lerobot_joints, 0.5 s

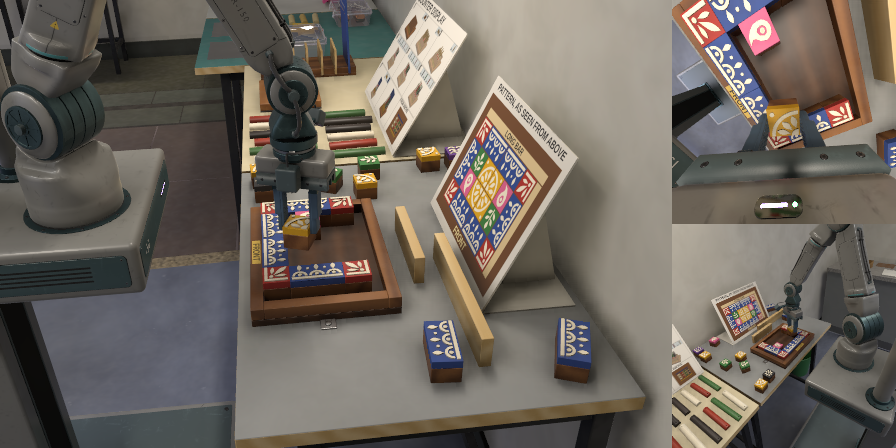R joints 29 22 20 133 -16 28 -65, 411 -74 105, 0 0 -100, 93 -36 0, 40. Torso joints 532. Base. Camera 393 -972 640, 7 85 -52, 99 -10 -3
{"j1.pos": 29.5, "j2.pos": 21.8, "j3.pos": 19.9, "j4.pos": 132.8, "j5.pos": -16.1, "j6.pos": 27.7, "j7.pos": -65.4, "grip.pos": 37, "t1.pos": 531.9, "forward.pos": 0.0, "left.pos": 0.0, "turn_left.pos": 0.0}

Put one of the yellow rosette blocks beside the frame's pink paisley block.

{"j1.pos": 23.3, "j2.pos": 24.1, "j3.pos": 25.3, "j4.pos": 131.1, "j5.pos": -21.0, "j6.pos": 28.8, "j7.pos": -71.4, "grip.pos": 28, "t1.pos": 531.9, "forward.pos": 0.0, "left.pos": 0.0, "turn_left.pos": 0.0}
